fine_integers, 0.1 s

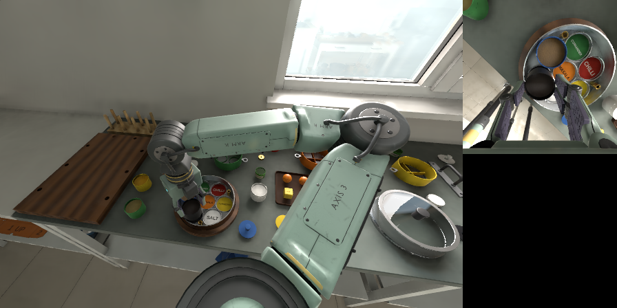R 477 171 82, 0 0 -100, 78 -63 0, 55. Base. Camera 237 12 552, 70 10 -70, 14 -99 0
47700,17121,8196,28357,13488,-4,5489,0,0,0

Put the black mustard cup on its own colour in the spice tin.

47699,17109,6984,28373,13486,51,4515,-16,-10,0
